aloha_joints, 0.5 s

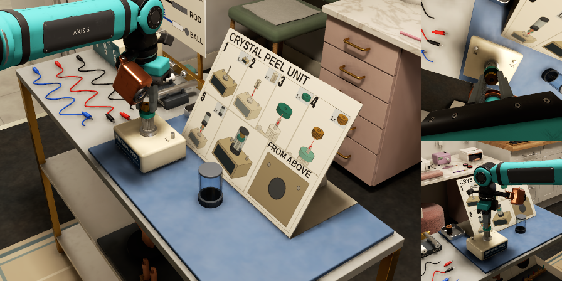R joints -3 -3 105 0 78 169, 620 25 146, 0 0 -100, 24 -97 0, 25. Camera -167 -750 820, 65 49 -58, 60 -80 0
[-0.045, -0.058, 1.829, -0.003, 1.367, 2.943, 0.22]

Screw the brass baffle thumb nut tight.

[-0.045, -0.057, 1.828, -0.003, 1.368, 2.794, 0.33]
